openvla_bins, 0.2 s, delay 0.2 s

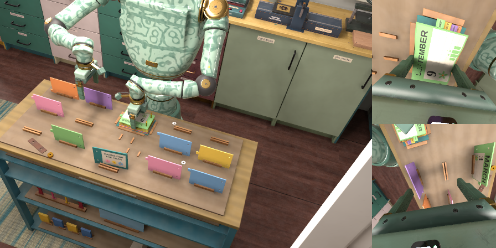R -423 -155 1458, -10 69 71, -30 66 -68, 110. L -224 -23 1561, -8 67 74, 31 -69 66, 94. Base. Camera 1166, 10 -69 -72

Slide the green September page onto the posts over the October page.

128 128 128 128 128 128 255 128 128 128 128 128 128 249 128 128 128
